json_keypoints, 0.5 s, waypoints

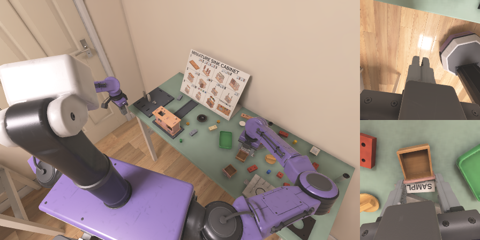R 525 -338 16, 0 -1 -100, 31 95 -1, 53. L 521 377 94, 0 0 -100, -42 -91 0, 5. Base. Camera -14 -202 865, 58 24 -78, 33 -94 -5
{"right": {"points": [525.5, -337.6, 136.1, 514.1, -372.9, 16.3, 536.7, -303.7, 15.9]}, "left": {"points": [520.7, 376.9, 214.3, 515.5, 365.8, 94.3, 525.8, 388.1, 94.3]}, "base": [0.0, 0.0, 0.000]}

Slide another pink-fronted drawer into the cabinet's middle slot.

{"right": {"points": [523.5, -326.7, 164.9, 511.4, -356.3, 45.0, 535.5, -298.4, 44.7]}, "left": {"points": [519.4, 377.9, 214.3, 514.9, 364.6, 94.3, 526.3, 389.4, 94.2]}, "base": [0.2, 0.0, 0.000]}
